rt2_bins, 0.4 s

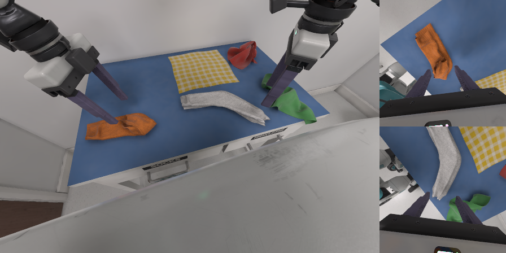R 336 -344 862, 0 0 -100, 71 -71 0, 84. L 435 99 847, -5 -22 -97, 92 -40 4, 77. Base. Head -19 58. Camera 135 -22 1137, 50 -17 -85, -32 -95 0

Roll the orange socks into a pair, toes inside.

0 128 128 128 128 128 128 88 125 123 124 175 115 104 88 128 128 128 128 128
